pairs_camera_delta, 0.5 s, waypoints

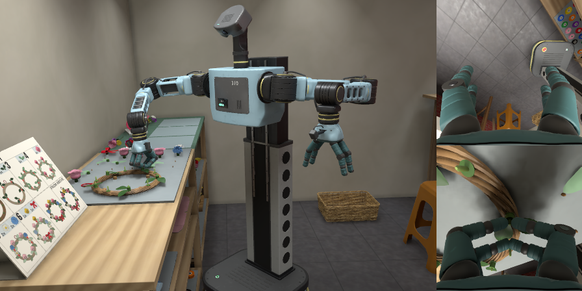R -316 105 1582, 13 97 18, 61 -23 76, 3, tips 19 -9 109, 19 11 109, -19 6 108, -19 -6 108. L 334 61 1120, 5 97 25, -68 -15 72, 112, tips 19 66 131, 19 -66 131, -19 -66 131, -19 66 131. Base. Camera 513, -5 -97 -25

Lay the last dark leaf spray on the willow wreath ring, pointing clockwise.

R: position x=+0 y=+0 z=+0 rotation rx=+0.0 ry=+1.4 rz=+0.2 grip=-3 thumb thumb_x=+0 thumb_y=+5 thumb_z=-3 index index_x=+0 index_y=-7 index_z=-5 middle middle_x=+0 middle_y=-6 middle_z=-4 ring ring_x=+0 ring_y=+6 ring_z=-4 | L: position x=+0 y=+0 z=+0 rotation rx=-0.3 ry=+0.0 rz=+0.0 | base forward=+0 left=+0 turn_left=+0.0
